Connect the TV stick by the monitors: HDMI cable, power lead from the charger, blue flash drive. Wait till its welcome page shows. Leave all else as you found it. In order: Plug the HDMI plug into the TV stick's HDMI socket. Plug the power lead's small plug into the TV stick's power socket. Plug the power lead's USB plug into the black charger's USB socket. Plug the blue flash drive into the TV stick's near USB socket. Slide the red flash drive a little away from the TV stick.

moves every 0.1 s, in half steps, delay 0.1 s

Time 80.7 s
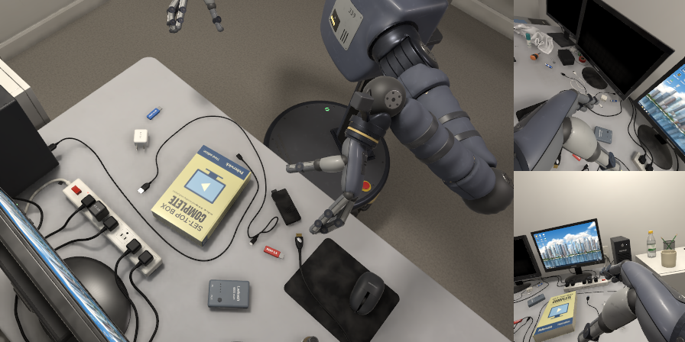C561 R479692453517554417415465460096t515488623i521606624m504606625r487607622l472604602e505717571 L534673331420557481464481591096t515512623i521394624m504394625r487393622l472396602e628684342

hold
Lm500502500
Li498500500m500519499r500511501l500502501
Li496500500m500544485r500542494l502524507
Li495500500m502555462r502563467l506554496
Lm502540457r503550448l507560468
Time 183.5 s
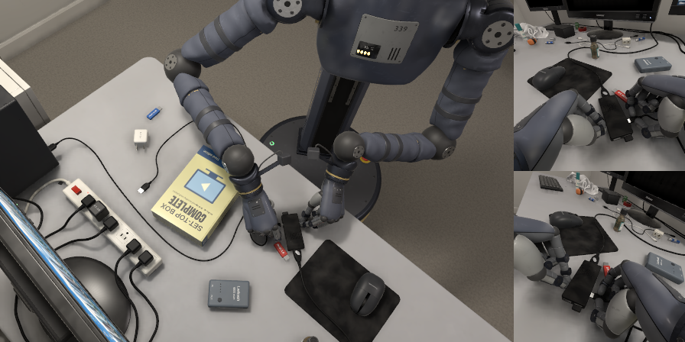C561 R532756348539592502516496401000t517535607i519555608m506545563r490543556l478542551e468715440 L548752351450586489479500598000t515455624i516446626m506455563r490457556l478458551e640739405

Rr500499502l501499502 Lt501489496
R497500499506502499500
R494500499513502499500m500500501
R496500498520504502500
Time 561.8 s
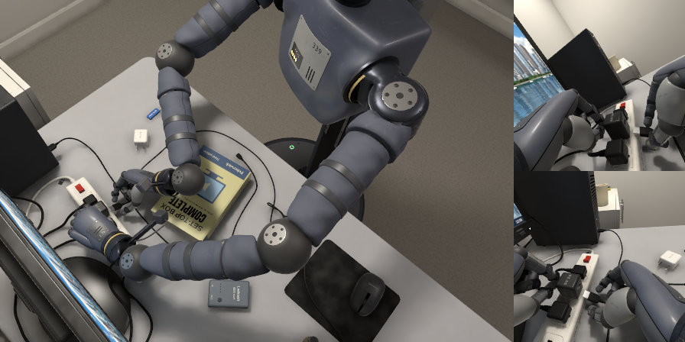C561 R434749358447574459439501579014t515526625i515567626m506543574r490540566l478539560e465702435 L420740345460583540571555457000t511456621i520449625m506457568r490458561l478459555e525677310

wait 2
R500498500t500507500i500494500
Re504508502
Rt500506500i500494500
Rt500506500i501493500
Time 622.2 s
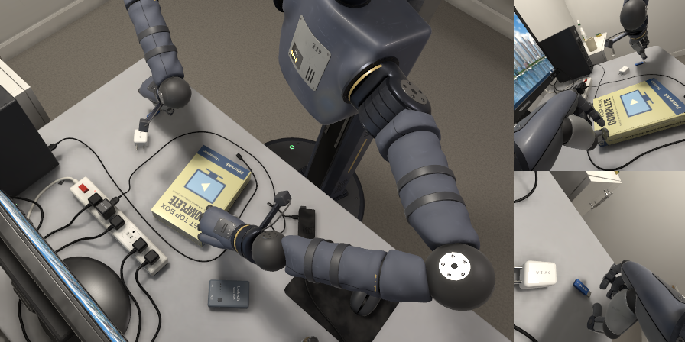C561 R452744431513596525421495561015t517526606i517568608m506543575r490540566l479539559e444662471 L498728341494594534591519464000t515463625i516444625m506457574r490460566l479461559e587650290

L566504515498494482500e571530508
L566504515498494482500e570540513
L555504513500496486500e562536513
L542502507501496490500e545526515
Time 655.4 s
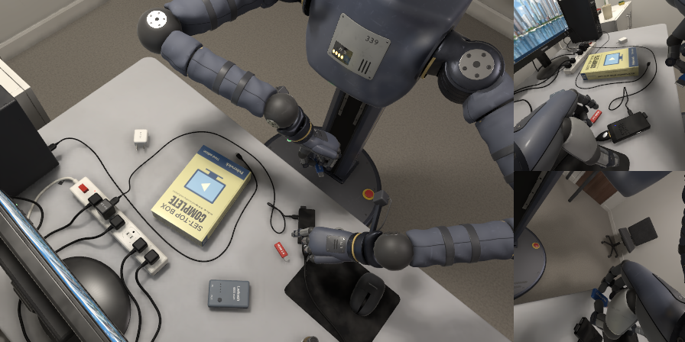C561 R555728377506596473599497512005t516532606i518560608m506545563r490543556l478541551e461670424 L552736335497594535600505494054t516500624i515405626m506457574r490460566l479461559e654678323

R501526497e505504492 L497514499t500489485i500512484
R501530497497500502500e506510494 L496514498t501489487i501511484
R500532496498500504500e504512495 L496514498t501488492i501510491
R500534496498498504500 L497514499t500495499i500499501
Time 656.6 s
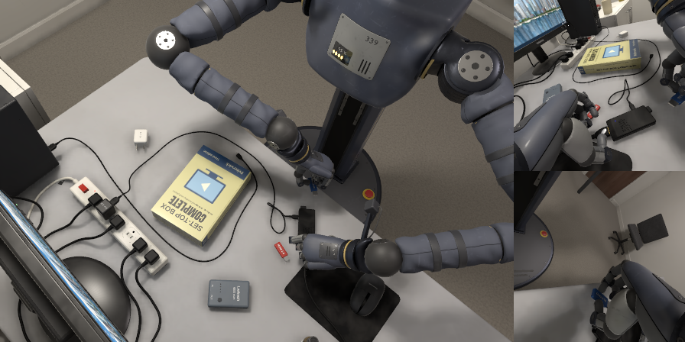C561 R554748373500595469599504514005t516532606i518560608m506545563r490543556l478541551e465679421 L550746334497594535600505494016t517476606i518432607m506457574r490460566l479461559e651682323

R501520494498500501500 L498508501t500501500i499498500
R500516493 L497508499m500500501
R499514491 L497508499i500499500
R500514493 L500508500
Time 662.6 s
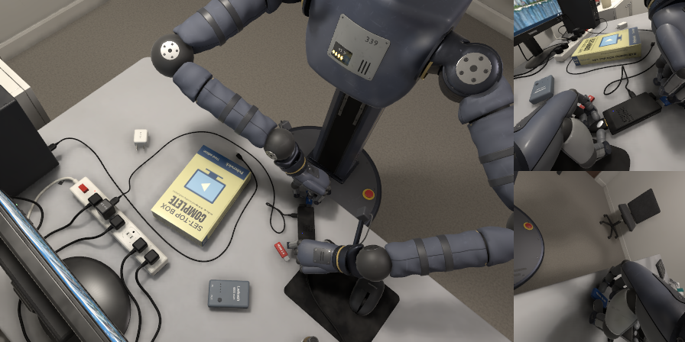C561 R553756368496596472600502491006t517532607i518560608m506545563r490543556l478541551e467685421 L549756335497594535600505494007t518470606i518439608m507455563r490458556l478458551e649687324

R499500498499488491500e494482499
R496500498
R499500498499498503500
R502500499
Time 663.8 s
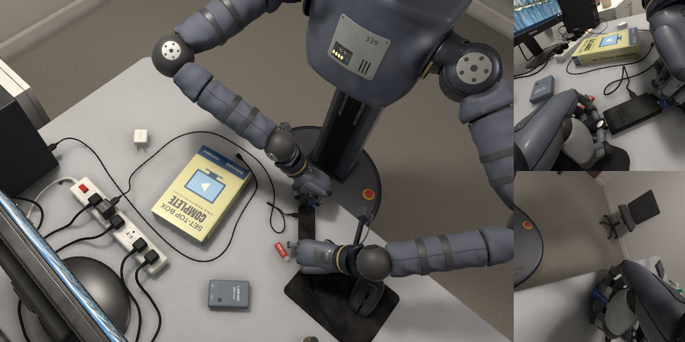C561 R554756367499595470600500494005t517532607i518560608m506545563r490543556l478541551e467684420 L549756335497594535600505494007t518469606i518439608m506455563r490457556l478458551e649687324

R498500497499496506500
R500500496
R500500493499500498500t500510495i502488494 L501502502t500491496i502512494
R500500496501502497500t500512494i503486492 Lt500489494i503514492
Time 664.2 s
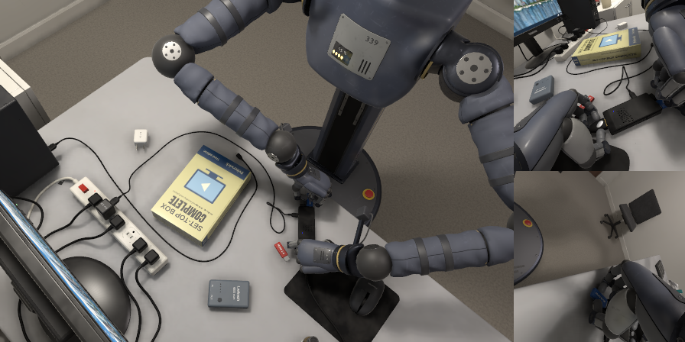C561 R554756366498595470600501495005t518532607i518559608m506545563r490543556l478541551e467683420 L549756335497594535600505494007t518469607i518439608m506455563r490457556l478458551e649687324

Rt500514493i503485491 Lt500487493i503516491
Rt501516491i504483489 L500502504t501485492i503518490
Rt501518490i504481488 Lt502483490i502519488
Rt501520488i504480486 Lt502481489i500520487
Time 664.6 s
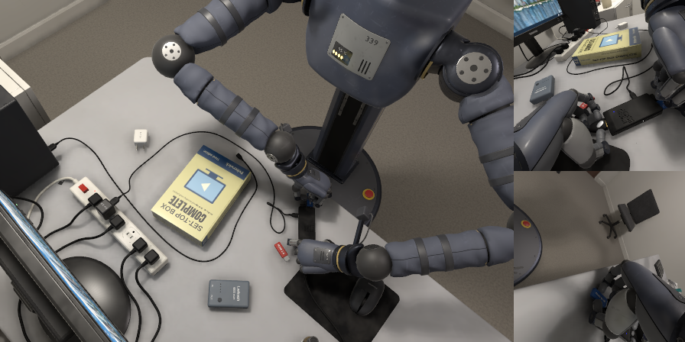C561 R554756366498595470600501495005t518532607i518559608m506545563r490543556l478541551e467683420 L549756335497594535600505494007t516469607i520439609m506455563r490457556l478458551e649687324

Rt502522487i505478485 Lt503479488i503522485
R500500496t502522486i505478484 Lt504478487i505523485
R499500494500498500500 L500502504
R499500491499500498500 L501504506
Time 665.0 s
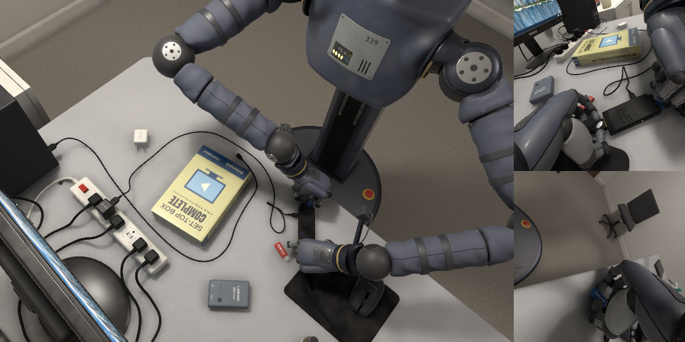C561 R554755366498595470600501495005t518532607i518559608m506545563r490543556l478541551e467683420 L549756335497594534600505494007t517469607i518439608m506455563r490457556l478458551e649687324

R499500491499504498500 L503504508
R496500490500502500500 L502504511
R496500490498498501500
R497500488 L503504512
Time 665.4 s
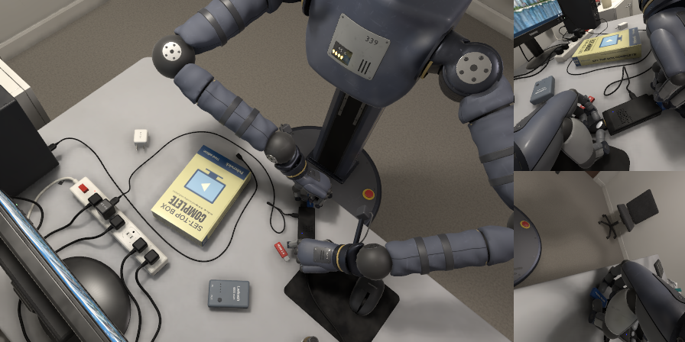C561 R554756366498595470600500495005t519532607i518559608m506545563r490543556l478541551e468683419 L549756335497594534600505495007t517469607i518439609m506455563r490457556l478458551e649687324

R497500488498502501500
L503504512
hold
hold
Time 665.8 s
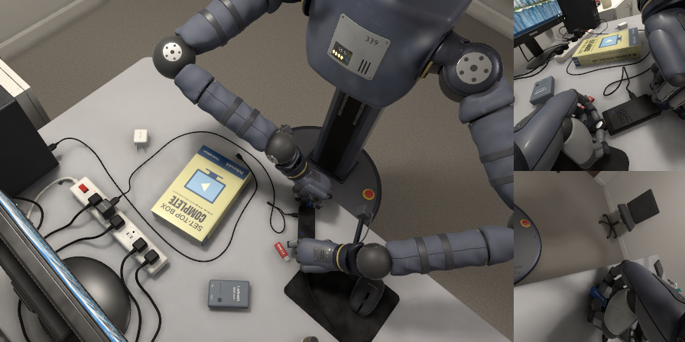C561 R554756365498595470600501495005t520532607i518559608m506545563r490543556l478541551e468683419 L549756336497594534600505495007t517469607i518439609m506455563r490457556l478458551e649687324

R499500494t498515492i503484491 L501504509t504479487i505522486
R498500497t500504498i501496498 L501504506t503481488i504520487
R499500498t500499500i499501500 L502504503t503483490i504519489
R500502500t500497500i498502500 L501504502t503484490i504518489
R501500502t500495502i499504500 L501502502t502485491i503517490
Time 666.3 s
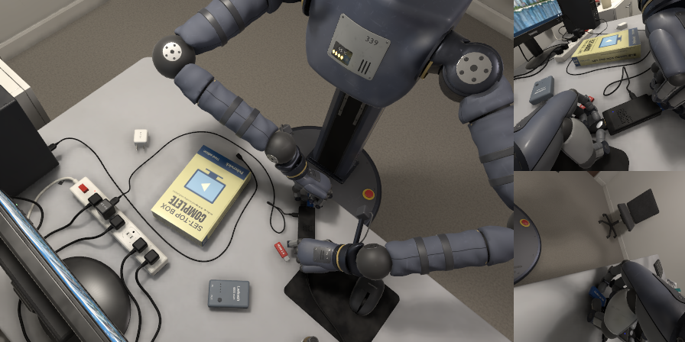C561 R554755365498595470600501494006t521532607i518560608m506545563r490543556l478541551e468683419 L549756336497594535600505494007t517469607i518439609m506455563r490457556l478458551e649687324

Rt499495501i499506500m500500501r500499501l500500501
Rt498497499i499505499m500499505r500498504l500500503 Lt502486492i503516491
R499500503t498500498i500503499m500498507l500499503
R500500512t498501499m500498508r500499506l501498505
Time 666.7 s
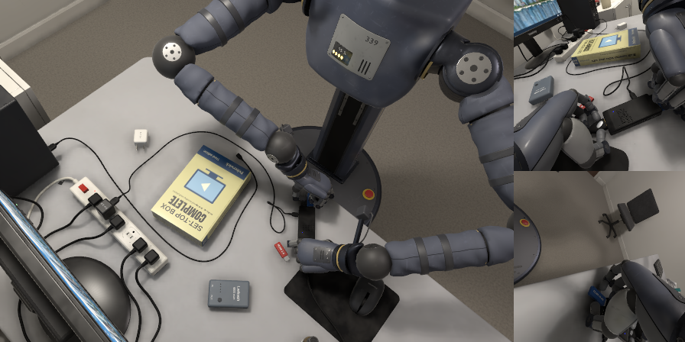C561 R554755365498595470600501494014t519526607i517566608m506544566r490541558l478541553e468683419 L549756336497594535600505494007t518469607i521439609m506455563r490457556l478458551e649687324

R501500521m500500506r500499505l500499503 Lt501490494i498512493r500499499
R502500525497500499500m500501504r500499504l500500503 Lt501489494i498513493
R500502523494498499500r500500502l500500502 Lt502488493i499514492
R500502519493498500500m500500501r500500502 Lt503486492i502515491
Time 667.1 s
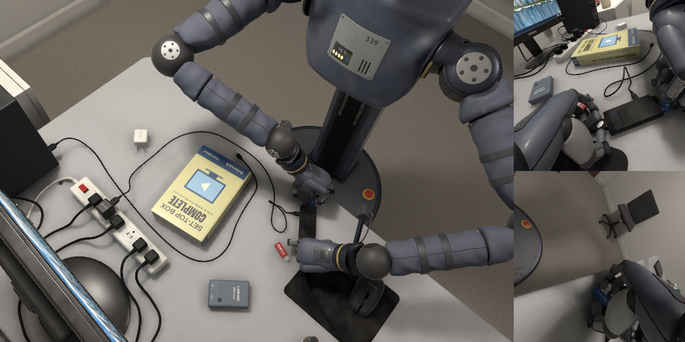C561 R554755370498595468600500495013t518527606i517567608m506544573r490540564l478540557e466685423 L549756336497594535600505494007t518469607i519439609m506455563r490456556l478458551e649687324

R500500514493500500500e492504514 Lt502486492
R500500512493500500500l501500501 Li503515492
R499502510
hold
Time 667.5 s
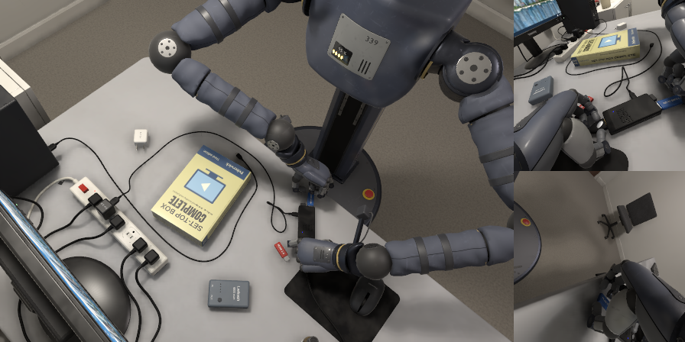C561 R554756372498593464600500495013t518527606i517567608m506544574r490540566l478540559e465686425 L549756336497594535600505494007t518469607i518439608m506455563r490456556l478458551e649687324

Rl500499501
Rt499504500i500496500
R502500499498500501500t500505500i501495500
Rt500504500
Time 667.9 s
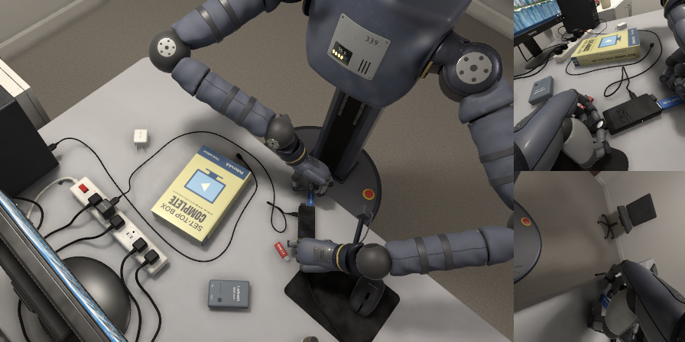C561 R554756373498593463600500495010t517529606i517565608m506544574r490540566l479539560e464687426 L549756336497594535600505494007t518469607i518439609m506455563r490456556l478458551e649687324

Ri500495500
Rt500501500i500495500
Rt500502500i500495500
Rt500503500i501495500
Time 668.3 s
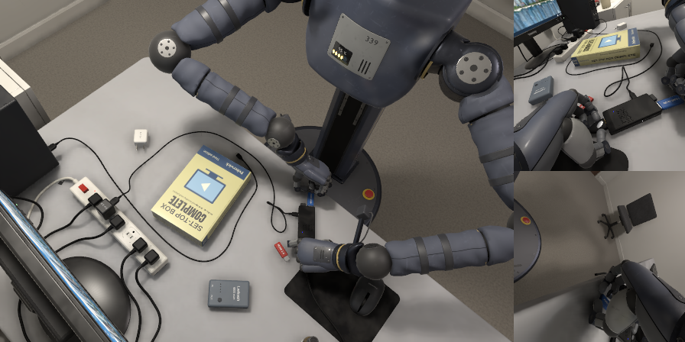C561 R554756373498593462600500495004t518533606i518559608m507544574r490540566l479539560e464687426 L549756336497594535600505494007t518469607i518439609m506455563r490456556l478458551e649687324

Rt500503500i501495500
Rt500503500i501495500
Rt500503500i500496500
Rt500503500
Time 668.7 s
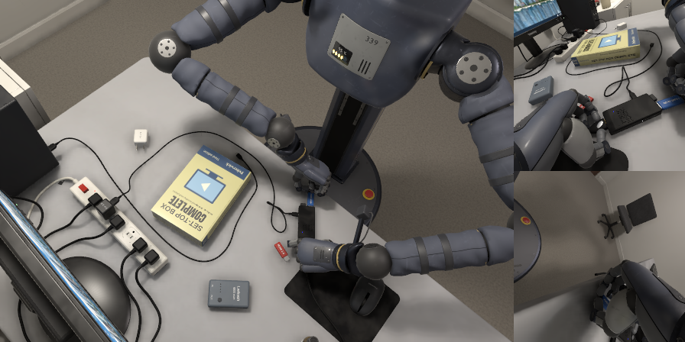C561 R554756373498593462600500495000t518536607i519553608m507544574r490540566l479539560e464687426 L549756336497594535600505494007t518469607i518439609m506455563r490456556l478458551e649687324

Rt500503500
Rt500504500
Rt500505500
Rt500502498i500497498
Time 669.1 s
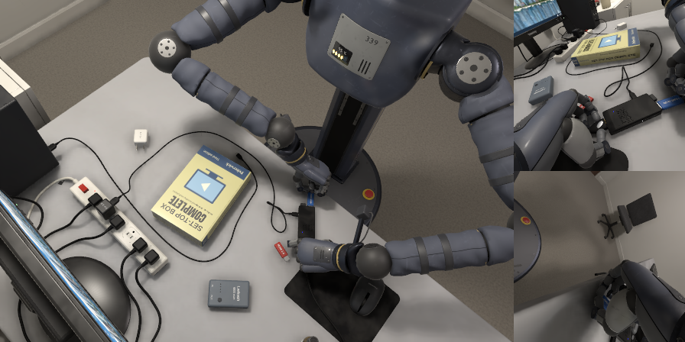C561 R554756373498593462600500495000t518539607i519552608m507543574r490540566l479539560e464687426 L549756336497594535600505494007t518469607i518439609m506455563r490456556l478458551e649687324

Rt501502498i501496498m500500498r500500498l501501498
Rm500500497r500500497l501500497
Rt500502499m500500497r500500497 Lt502485491i503516490
R499500498500498496500m500500497r500500497l500500498 Lt502484491i503517490
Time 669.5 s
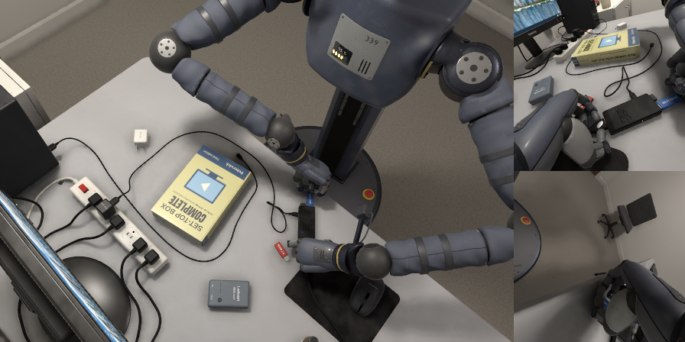C561 R554756373498593462600500495000t518540606i520551608m507544571r490540563l479539558e464687426 L549756336497594535600505494007t518469607i518439609m506455563r490456556l478458551e649687324

R497502495500496493500r500501498l500501498 Lt502483490
R497502492m500500498 L501502502i502518489
R500500493
R499500491i500498499 L500504504
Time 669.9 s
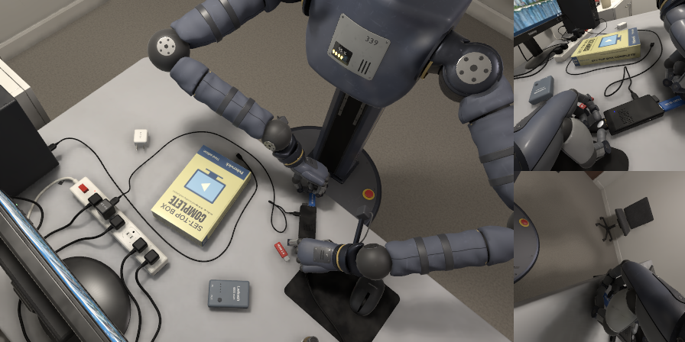C561 R554756372502593463600497497000t518540606i520551608m507544569r490541561l479540556e464685426 L549756336497594534600505494007t518469607i520439609m506455563r490456556l478458551e649687324

R499500491t500502499 L500504507
R496500490t500507495i501493495 L501506509
R495500489t501513491i503488491m500500499r499501498l500500499 L500506512
R497500488t501516489i503486489m500500497l500500498
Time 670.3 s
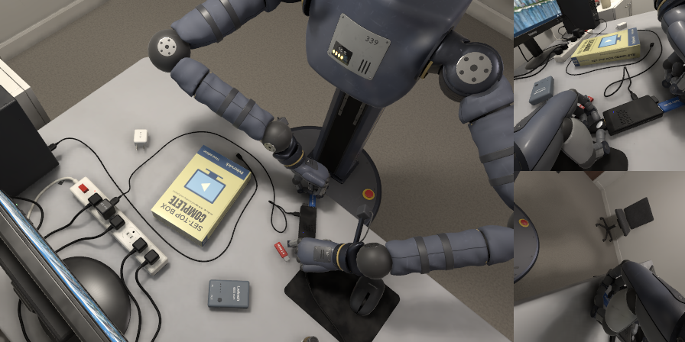C561 R554756371502593463600497497000t519540606i520551607m507544568r490541561l479540555e464685425 L549756336497594534600505494007t517469607i518439609m506455563r490456556l478458551e649687324

R497500488t500516490i501485490r500501497 L501508513
Rm500500497r500501497l500501498
Rm500501498l500501498
Rt501516490m500501498r500501498
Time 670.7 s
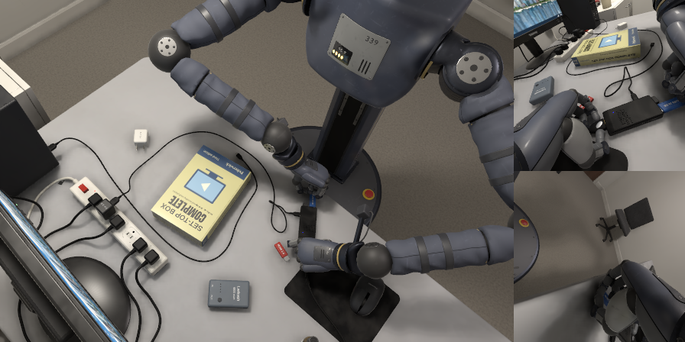C561 R554756371502593463600497498000t519540605i520550606m507544565r490542558l478541553e464684425 L549756336497594534600506495007t516469607i518439609m506455563r490456556l478458551e649687324

Rl500501499
Rt501517490i503485490l500501499 Lt504483490
R496498486t501517489i503485489 L502508515
L501508516t504482490
R495498484 L502508518
R494498483
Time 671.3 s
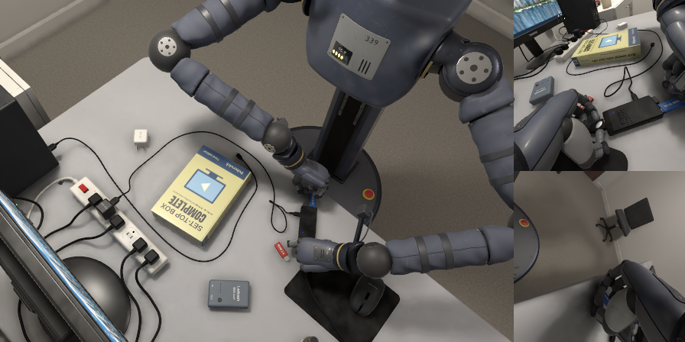C561 R554756371502593463600497498000t519540606i520550607m507545563r490543556l478542551e465684424 L549756336497594534600506495007t516469607i518439609m506455563r490456556l478458551e649687324

R496500482 L503510519
hold
R494498480 L502510522t504483490i504520488
hold
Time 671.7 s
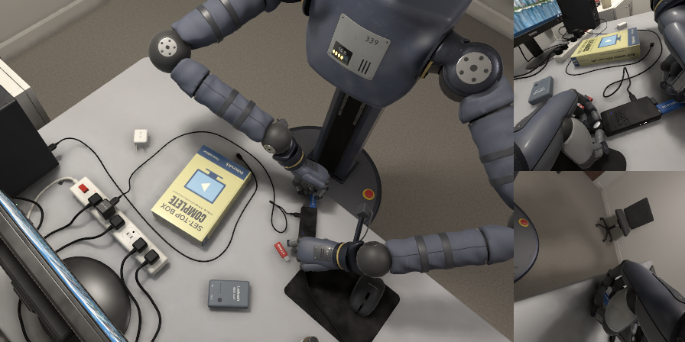C561 R554756370502593463600497498000t519540606i520550607m507545563r490543556l478542551e465684424 L549756337497594534600505495006t515468606i518439609m506455563r490456556l478458551e649687324

L502506518
hold
hold
Rt501518488i503484488 L503506519502498499500t505482490i504520487
R495498484t501519488 L501506521502494499500i504521487
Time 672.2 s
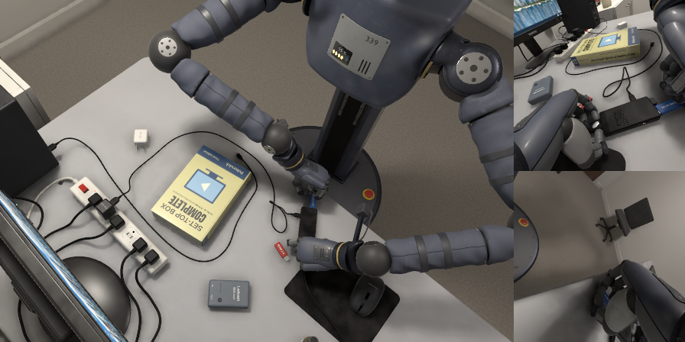C561 R554756370502593463600497498000t519540606i520550607m507545563r490543556l478542551e465684424 L549756337497594534600505495006t515468606i518439609m506455563r490456556l478458551e649687324

R496498482 L501506521502492499500
L502508522503492501500
R494498483 L502508522503494501500
R493498481 L503508524
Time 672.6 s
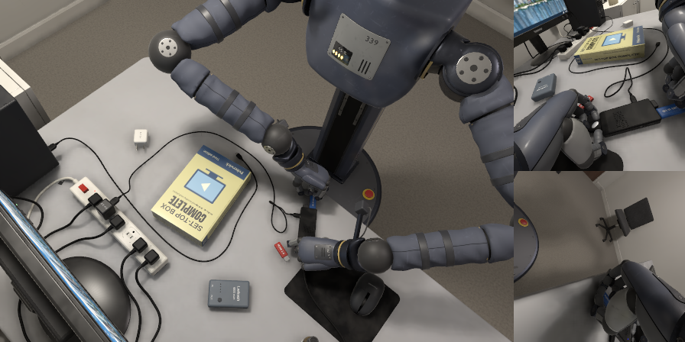C561 R554756370502593463600497498000t519541606i520550607m507545563r490543556l478542551e465684424 L549756337494594534600506502006t513468606i518438609m507455563r490456556l478458551e651687324

L502510525502500499500
R494498480 L503510527
R493498478
L503510527
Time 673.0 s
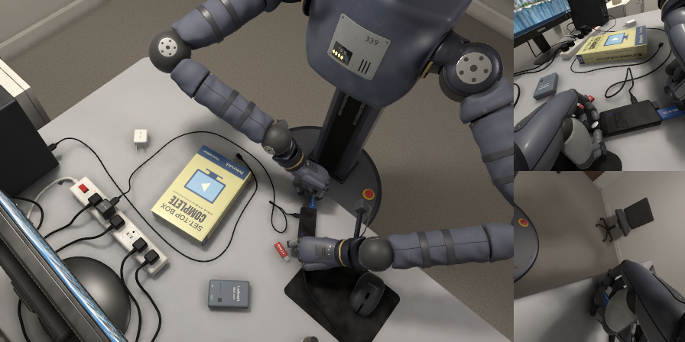C561 R554756370502593464600497498000t520541606i520550607m507545563r490543556l478542551e465684424 L549756337494594533600505504006t513467606i518438609m507455563r490456556l478458551e651687324

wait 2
R494498483t501516490i503485490 L502508522t506485492i504519489
R495498489t500514491i502487491 L501506516t506487493i503517490
R496500493t500513492i502488492 L500504512t506488494i503516491
R497500499i502489493 L501502506t505489494
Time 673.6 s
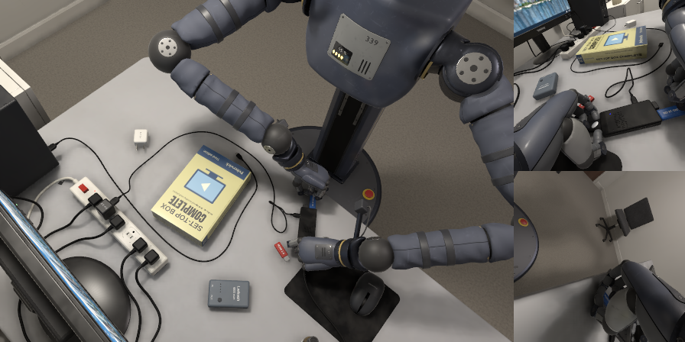C561 R554756370502593463600497498000t519541606i520550607m507545563r490543556l478542551e465684424 L549756337494594534600505503006t515468606i521439608m507455563r490456556l478458551e650687324

R498500501t500512493 L500500504i497514493e498494497
R498500504500502500500t500511493 L501500502t501491495i494512493
R502498511t500505497i501496497m500500502r500499502l501499501 L499498494t502497499i498504498
R500488512t499502498i500501499m500499507r500497504l501499503 Lt501501500i504500500
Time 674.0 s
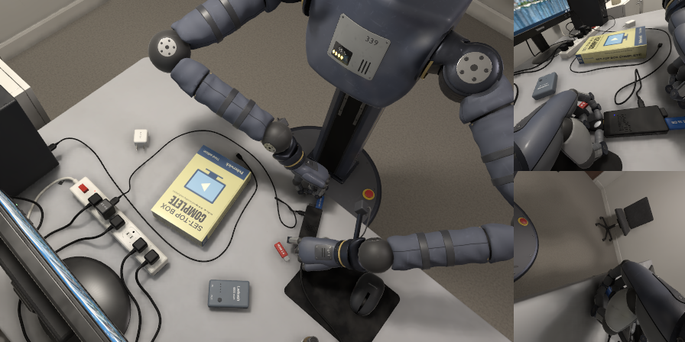C561 R554756371502593462600497497000t519541606i520550607m507545563r490543556l478542551e464685425 L549756337495594534600505503006t515468607i521439609m506455563r490456556l478458551e650686324

R496464517501502497500t498489500i498514501m500500506r500498508l501498507 Lt501503500i504499500
R487440520502506496500t498481501i497522501m499500506r500499507 Lt500504501i502497499
R464434522507516489500t497477504i496525502m500500502l500499504 Lt500505501i502496499
R445438525510524482500t498484503m500499504r500500502l500500502 L500496500t500503499i497495500m500501505r500502504l500501504
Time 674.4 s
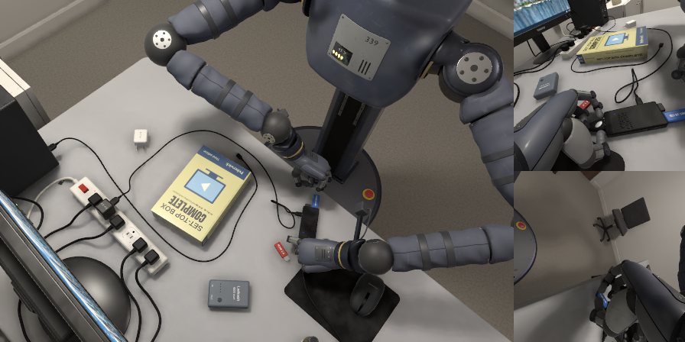C561 R553749374502593463600495495008t517531606i518563608m506544570r490540564l479540557e461682429 L549756336494594534600505503010t517471607i526438609m506455563r490456556l478458551e650686324

R436442526511528479500t499491501 L497474499499496498500i494496500m500502507r500503506l500501503
R435446524512528481500r500500501l500500501 L494454499497492499500i494498500m500501507r500501503l501502505
R443452522510524482500 L491460496497484499500i495499500m500500506r500503504l500500503
R452458518508520483500 L486476492494474499500r500502504l500499503
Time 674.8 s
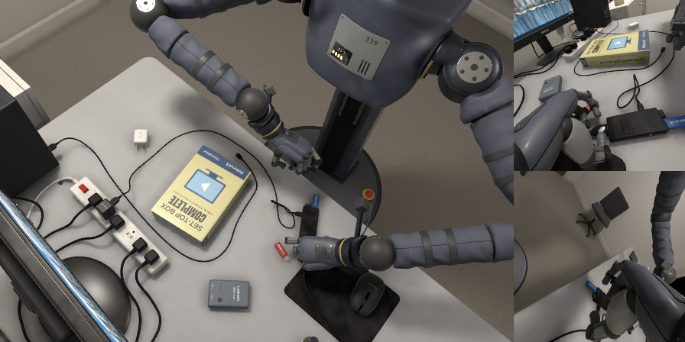C561 R540736380509595469595483474031t516515609i516579609m506543574r490540566l479540559e452674447 L548751336494594533600505506014t517474607i521432608m507457570r490459560l478460554e651684323

R461468513509518487500 L481488493493468497500i498500499m500500503l500500503
R469478510506514491500 L479490492494468499500l500500502
R483488506504506495500 L479492492494468499500i499500500r500499501
L480494491494470499500i499500500r500499501l501501501
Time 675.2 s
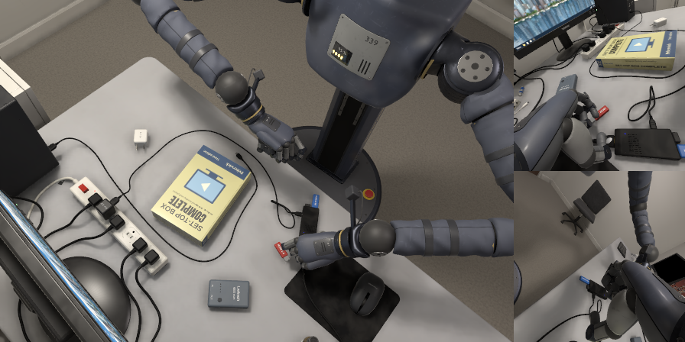C561 R531728384515595473588475460032t516515608i516579609m506543574r490540566l478540559e450669462 L544747334488596527595504530015t517474606i518432607m506457574r490461564l478460558e650684323

R500500500500500500500 L483494492494472499500r500499501
L487496494494476499500
R500500500 L489496497496482500500r500500501
L491496496497486499500
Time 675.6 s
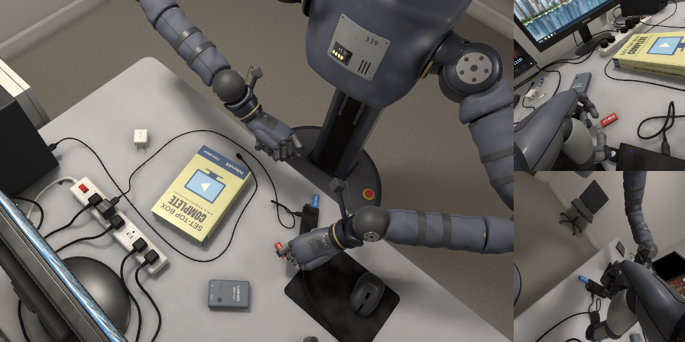C561 R531728384515595473588474460032t516515608i516579609m506543574r490540566l478540559e450669462 L540746332484597520588505547015t517474606i517432608m506457574r490460565l479461559e648688323

hold
L499500498500498500500
hold
hold
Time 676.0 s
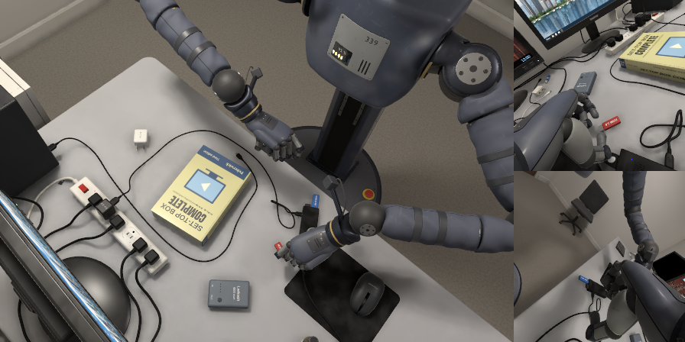C561 R531728384515595473588474460032t516515608i516579609m506543574r490540566l478540559e450669462 L539746331483597518586505552015t517474606i517432608m506457574r490460566l479461559e647688324

L486518504501500497500t500499500i500501500
L474536504
L472544504501500497500e466522498
L479540504
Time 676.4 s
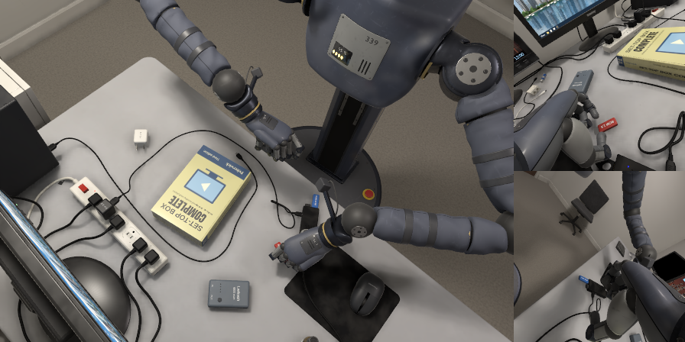C561 R531728384515595473588474460032t516515608i516579609m506543574r490540566l478540559e450669462 L535751332485597519586504552014t517474606i517433608m507457574r490460566l479461559e644691323

L489532502502500499500
L498526501
L500514500
L501504502
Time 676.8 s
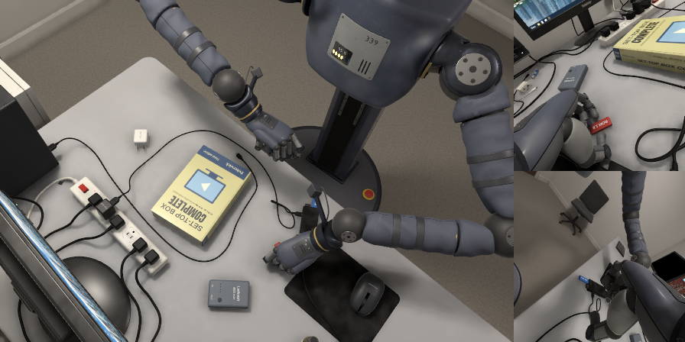C561 R531727384515595473588474460032t516515608i516579609m506543574r490540566l478540559e450669462 L533757332485597520586502551013t517473606i517433608m507457574r490460566l479461559e640694324

Lt501500501
hold
Lt501497501i501504500
L500502500t501496500i501505500
L500500500i500505500
